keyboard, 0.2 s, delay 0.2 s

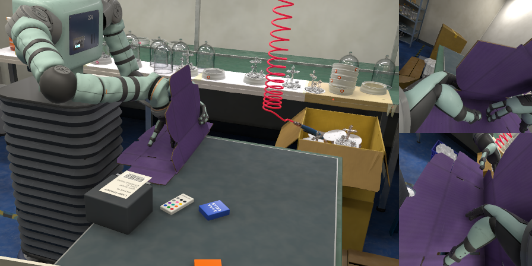R -96 558 1206, -24 95 -22, 71 32 63, 81, tips 13 -11 103, 18 89 104, 4 90 104. L -9 513 1347, -33 25 -91, -94 -17 29, 55, tips 13 -6 105, 18 -72 105, 3 -75 106. Base. Camera 1416, 2 39 92, 100 -4 0

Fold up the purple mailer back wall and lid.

L> d29 r4 s7 i2 j7 x4 middle 0 1 0
